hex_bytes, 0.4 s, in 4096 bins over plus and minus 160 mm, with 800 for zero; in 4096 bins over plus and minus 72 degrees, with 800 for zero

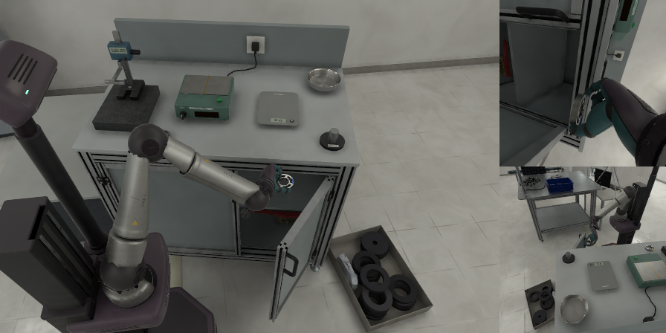R 119 951 783, 74 57 34, -42 0 91, 43, tips 16 7 124, 15 86 125, 6 45 63, -10 43 56, -22 42 51. Camera 1341, 0 74 67, 100 0 0

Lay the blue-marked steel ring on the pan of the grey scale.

6937FD710800800800B4D800800800800800800800800800800800800800800800
